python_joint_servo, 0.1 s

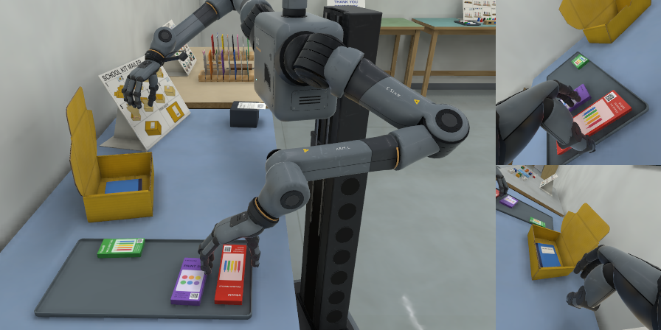R joints 123 110 -147 123 -48 21 129, 466 -228 1055, 12 13 -98, 70 70 17, 40, tips 17 19 124, 26 75 125, 6 75 125, -15 75 121. L joints -57 42 23 139 61 -48 -14, 293 407 896, 1 -4 -100, -97 25 -2, 79, tips 17 1 124, 28 -95 125, 6 -95 125, -17 -95 121. Torso joints 713. Base. Camera 407 1108 1470, -19 -88 -44, -98 21 0
right.servo_j([2.148, 1.913, -2.574, 2.139, -0.840, 0.365, 2.249])
right.gripper.move(0.040)
right.move_thumb(0.017, 0.019, 0.124)
right.move_index(0.026, 0.075, 0.125)
right.move_middle(0.006, 0.075, 0.125)
right.move_ring(-0.015, 0.075, 0.121)
left.servo_j([-0.993, 0.739, 0.406, 2.434, 1.065, -0.838, -0.250])
left.gripper.move(0.079)
left.move_thumb(0.017, 0.001, 0.124)
left.move_index(0.028, -0.095, 0.125)
left.move_middle(0.006, -0.095, 0.125)
left.move_ring(-0.017, -0.095, 0.121)
torso.move(0.713)
base.move(0.000, 0.000, 0.000)

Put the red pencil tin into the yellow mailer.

right.servo_j([2.149, 1.914, -2.574, 2.140, -0.841, 0.366, 2.250])
right.gripper.move(0.039)
right.move_index(0.026, 0.074, 0.125)
left.servo_j([-0.993, 0.740, 0.405, 2.434, 1.061, -0.840, -0.246])
left.gripper.move(0.078)
left.move_index(0.028, -0.094, 0.125)
left.move_middle(0.006, -0.093, 0.125)
left.move_ring(-0.017, -0.093, 0.121)
